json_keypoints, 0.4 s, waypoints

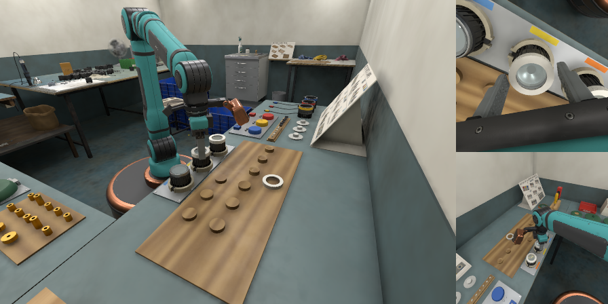R 408 -407 64, 0 0 -100, -37 93 0, 69. Camera 586 -986 391, -13 86 -49, 99 14 -2
{"arm": {"points": [407.6, -407.1, 184.1, 424.0, -448.5, 64.2, 391.1, -366.1, 64.1]}}

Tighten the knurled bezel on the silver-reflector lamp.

{"arm": {"points": [408.0, -407.8, 184.9, 451.7, -411.3, 64.7, 363.4, -403.4, 65.1]}}
